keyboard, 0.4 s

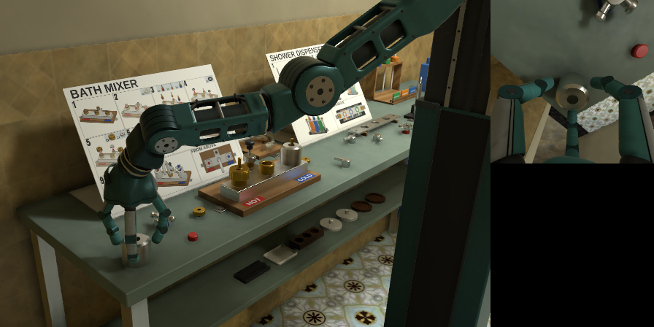R -199 488 794, 0 100 -1, 92 0 -38, 67, tips 0 -42 152, 36 21 153, -37 21 152. Base. Camera 526, 0 38 92, 100 -1 0

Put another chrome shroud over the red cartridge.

> x13 thumb 0 7 0 index -7 -4 0 middle 5 -3 0
